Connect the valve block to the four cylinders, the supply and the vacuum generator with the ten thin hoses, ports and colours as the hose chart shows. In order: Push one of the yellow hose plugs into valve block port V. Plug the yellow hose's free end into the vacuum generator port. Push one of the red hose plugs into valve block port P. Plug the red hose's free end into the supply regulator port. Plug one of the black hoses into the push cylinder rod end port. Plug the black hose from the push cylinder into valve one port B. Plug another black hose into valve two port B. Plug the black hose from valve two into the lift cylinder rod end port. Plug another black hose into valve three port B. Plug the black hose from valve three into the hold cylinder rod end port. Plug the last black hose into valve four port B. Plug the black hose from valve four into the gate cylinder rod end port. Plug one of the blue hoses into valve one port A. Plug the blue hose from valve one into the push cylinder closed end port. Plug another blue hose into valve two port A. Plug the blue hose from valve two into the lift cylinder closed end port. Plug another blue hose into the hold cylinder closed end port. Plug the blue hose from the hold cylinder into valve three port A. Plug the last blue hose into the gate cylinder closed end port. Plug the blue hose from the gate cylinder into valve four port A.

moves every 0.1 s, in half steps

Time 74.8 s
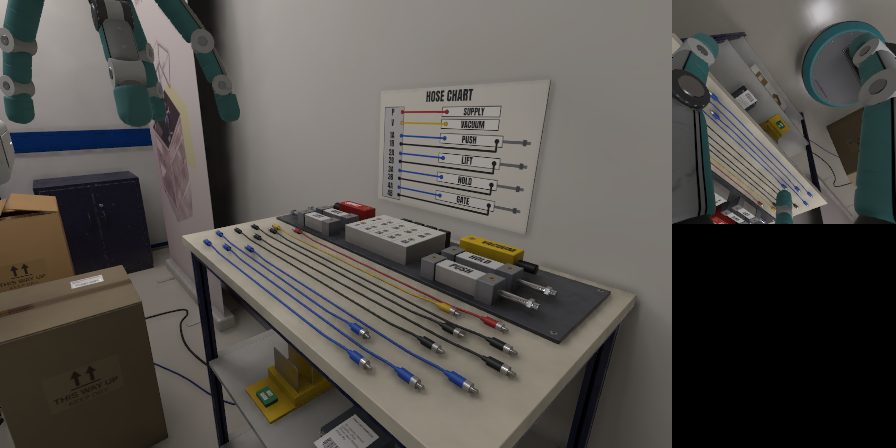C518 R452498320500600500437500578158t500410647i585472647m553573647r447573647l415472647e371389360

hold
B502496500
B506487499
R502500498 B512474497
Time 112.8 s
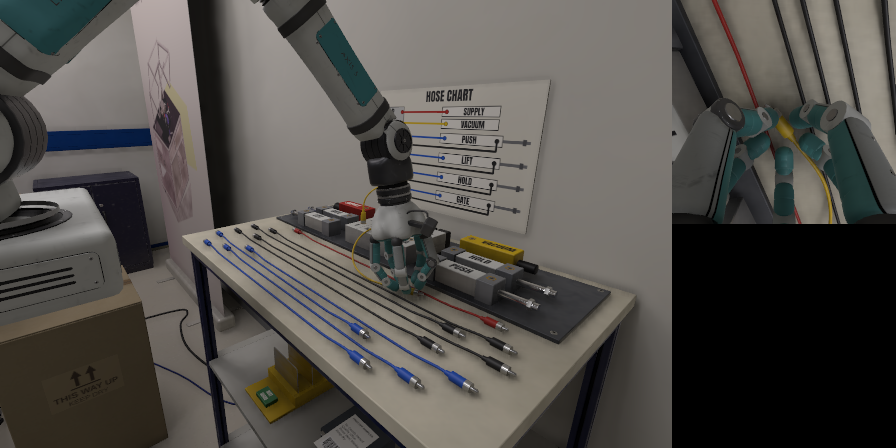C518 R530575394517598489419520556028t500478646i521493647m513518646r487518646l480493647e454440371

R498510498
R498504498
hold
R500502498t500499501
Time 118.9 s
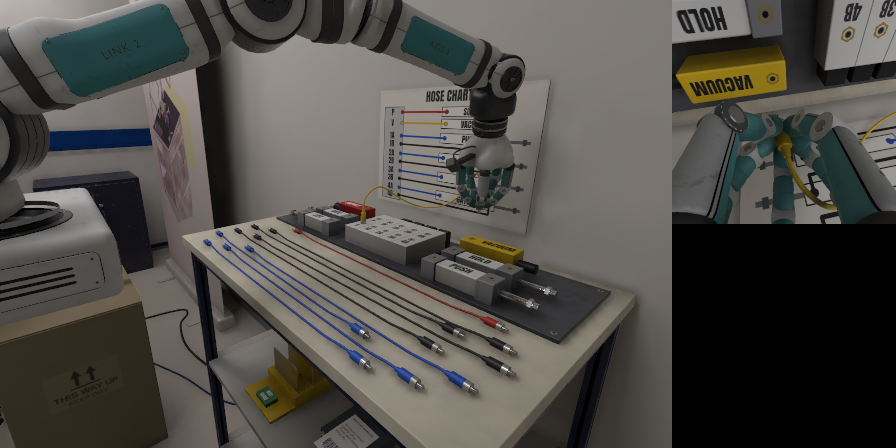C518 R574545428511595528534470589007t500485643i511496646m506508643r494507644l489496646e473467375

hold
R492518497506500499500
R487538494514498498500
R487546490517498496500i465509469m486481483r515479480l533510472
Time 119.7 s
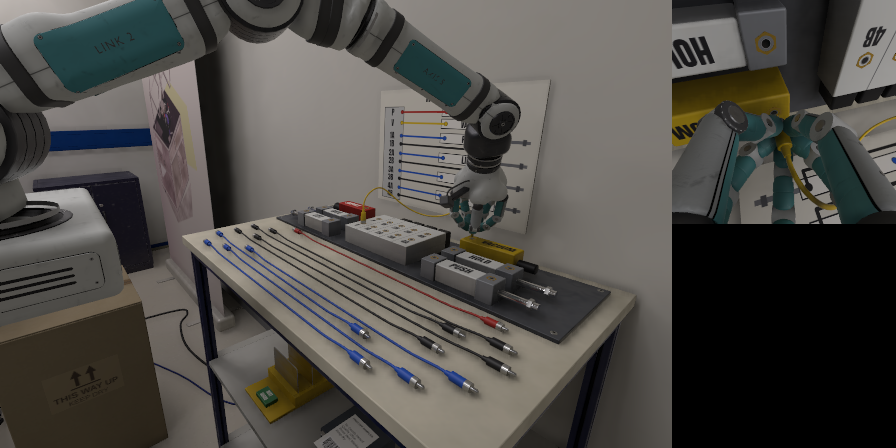C518 R572558427513591540532458585007t500485643i511496646m506508643r494507644l489496646e473464371

hold
hold
R498498500
R498504500
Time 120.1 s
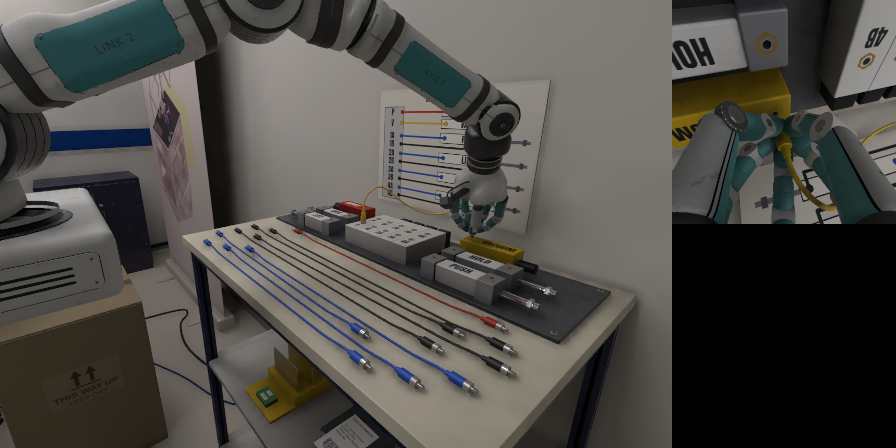C518 R572559428513591540532458585007t500485643i511496646m506508643r494507644l489496646e473465371

R498510500
R498512500
R498516500
R498520500t500514491i465509468l533509471
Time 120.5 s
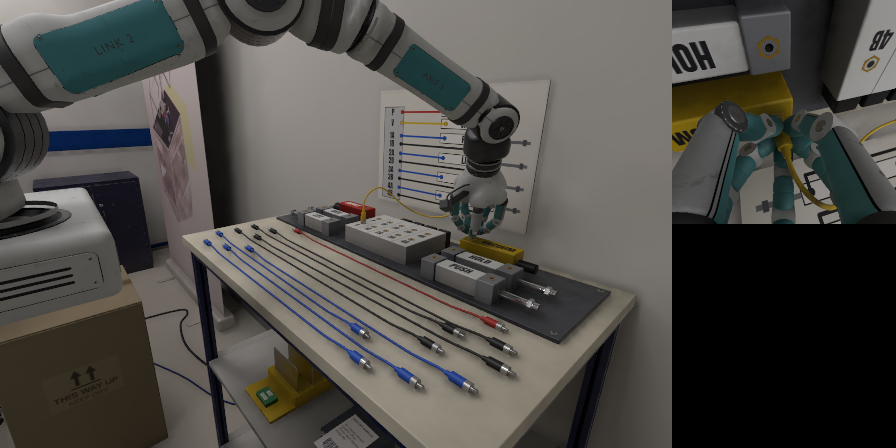C518 R572560427514590540532457585007t500485643i511497646m506508643r494507644l489497646e474465371

R498524500
R498526500
R496528499t500516490i468510474m484478479r517478478l531510474
R496530499
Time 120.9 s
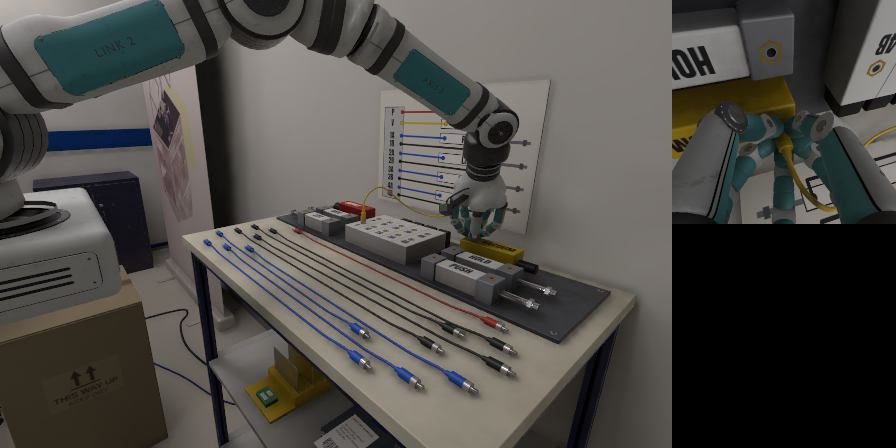C518 R572561427514590540532457585007t500486642i511497646m506508643r494508644l489497645e474467372

R496524499
hold
hold
R498518500
R498510500
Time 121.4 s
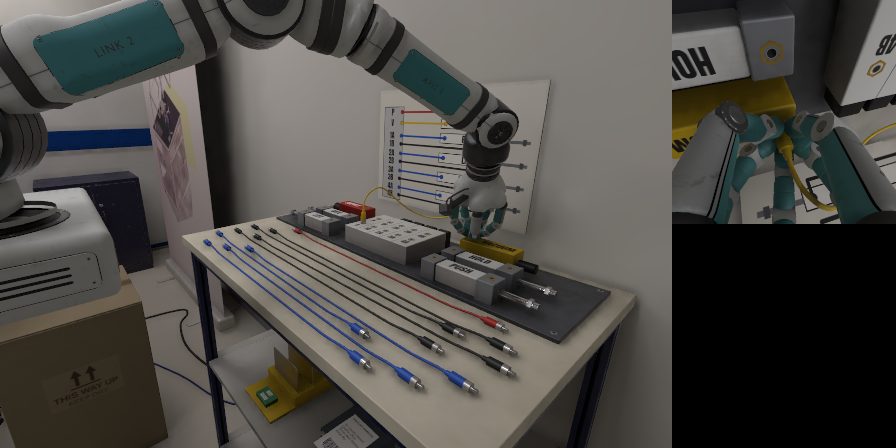C518 R572561427514590540532457585007t500486642i511498646m505509643r494508644l489497645e474467372

R498504500
R498500500
hold
R498498500
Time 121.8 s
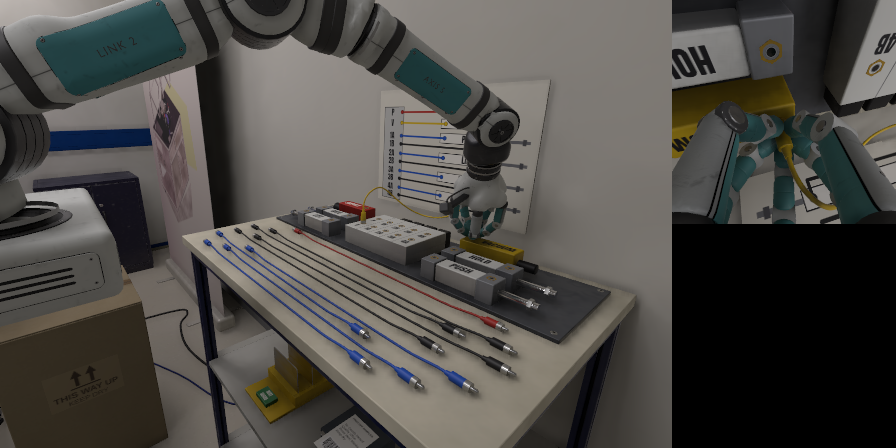C518 R572561427513591540532458585007t500486643i511497646m506508644r494508644l489497646e474466372

hold
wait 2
R498504500502500498500
R498510500
R498514500
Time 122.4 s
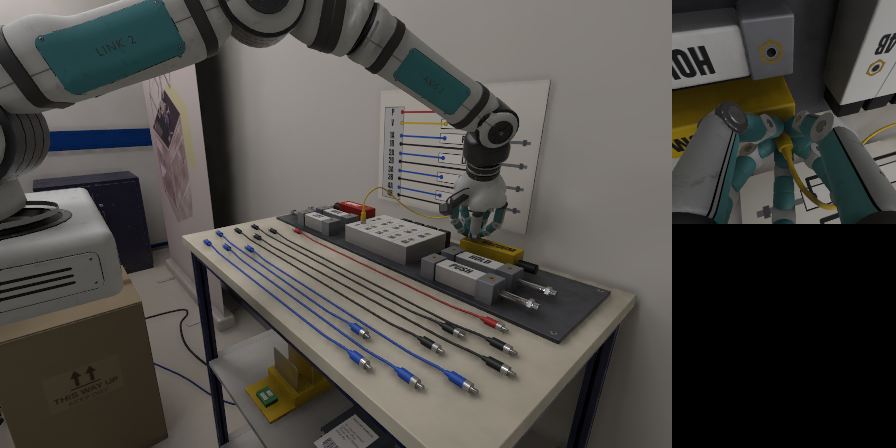C518 R572561427514590541532457585007t500486643i511497646m506508644r494508644l489497646e474466371

R498516500
R498518500
R498518500500500500500
hold
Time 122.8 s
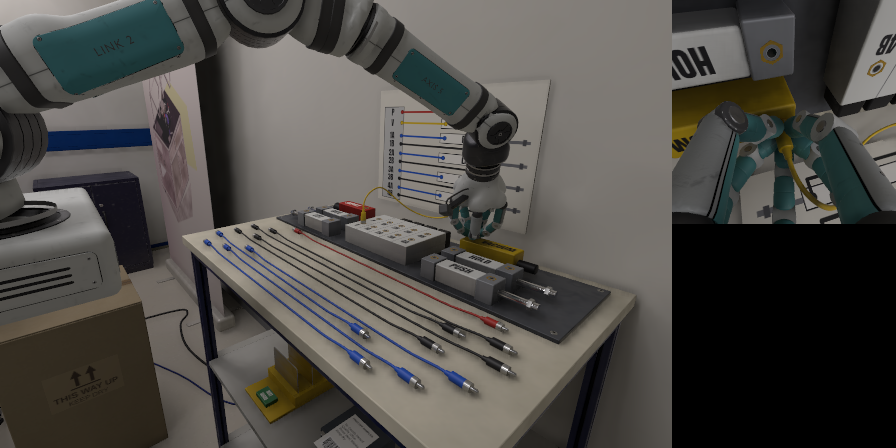C518 R572561427514590541531457585007t500486642i511498646m506509644r494508644l489497645e474466371

hold
R498512502
R498506502t500512493i474508481m488483485r513482484l524507482
R498504500t500504498i490503495m495494496r505493496l509503495
R498502500t500500499i500501500m499500500r501500500l500501500
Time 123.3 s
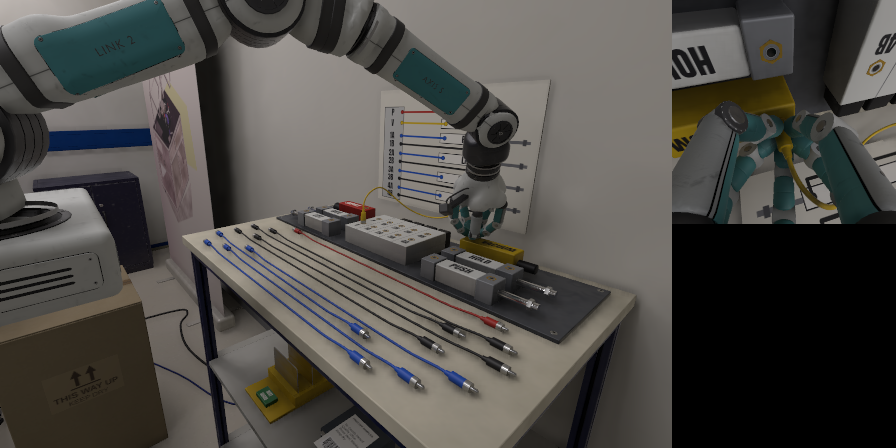C518 R572561427514590540532457585009t500485643i512497647m506509644r494509645l488497646e474466371

R498500500t500499500i501500500m500501500r500501500l500500499
R498498500l500500499
Rt500499500i500500499m500500499r500500499l500500499
Ri501500499m501501499r499501499l499500499
Rt500499499
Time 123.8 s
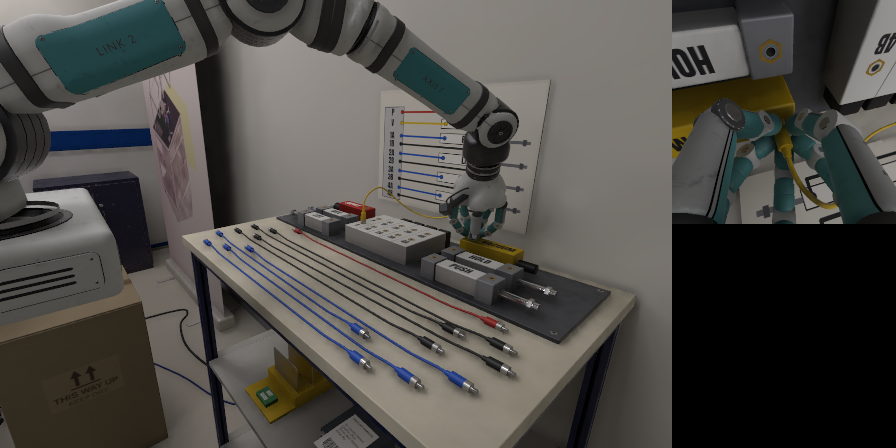C518 R572561427514590541532457585012t500483643i514497646m507511644r493510645l486496646e474465371

R498498500
R498494500t500499500
R498472500
R498446498
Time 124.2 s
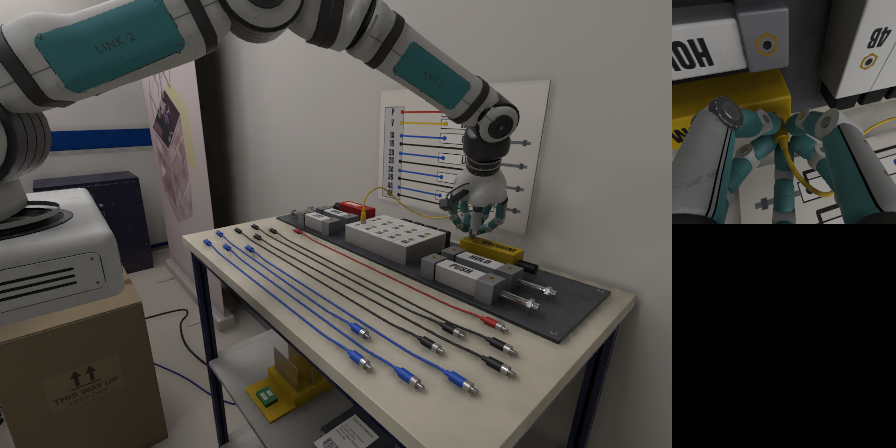C518 R572557428514590541531457585014t500481643i514497646m508511644r492511644l485496645e473464371

R498426498
R496418497i501499501m501501501r499501501l499499501
R498420498t500497502i505498500m504505502r496505501l495498501
R498428500t500497503i506497500m504507502r496507502l494497501
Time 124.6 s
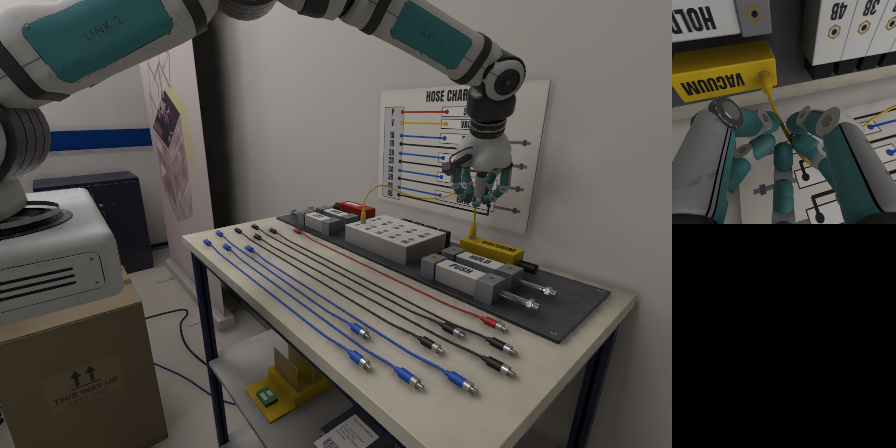C518 R572541427514590541532457585020t500480644i517496646m510514645r490513645l483495646e470458370

R498444500t500497503m504506502
R498460498m502503502
R498480498t500500501m501501501
hold
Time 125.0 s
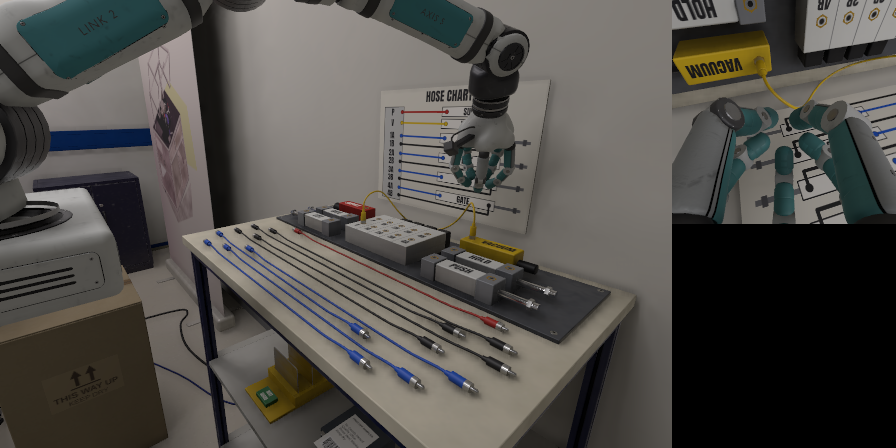C518 R572534427514590541532457585028t500478646i520494646m513518647r487518646l480493646e468455369

hold
hold
Rt500498500i502499500m501501499r499501500l498499500
Rt500495500i505498500m503504499r497504500l495498500
